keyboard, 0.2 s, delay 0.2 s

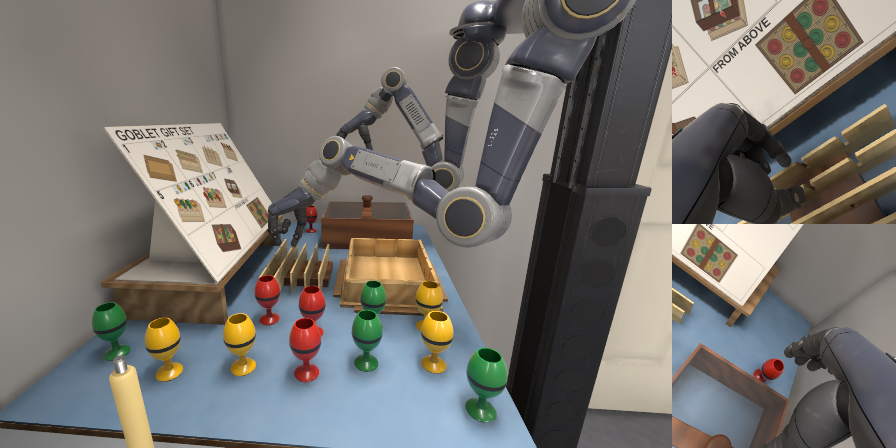R 50 111 996, 0 100 0, -100 0 9, 96, tips 15 -12 123, 21 106 124, 4 106 125, -13 107 122, -28 104 102. L -120 272 729, -8 100 0, 99 8 -9, 10, tips 15 -29 125, 15 -65 125, 6 -44 74, -10 -40 66, -21 -39 60. Base. Camera 364, 0 30 95, 100 1 0

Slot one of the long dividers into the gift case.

-
